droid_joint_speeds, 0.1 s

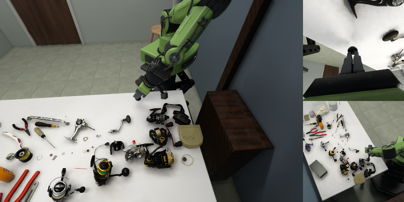R joints 30 56 -42 124 -2 16 104, 68 -330 57, -51 -17 -85, 31 -95 0, 8. Torso joints 171. Camera 461 -681 587, -44 51 -74, 76 65 0

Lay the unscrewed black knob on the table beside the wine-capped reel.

[0.09, 0.20, 0.09, -0.06, -0.02, -0.14, 0.07, 1.00, 0.000]
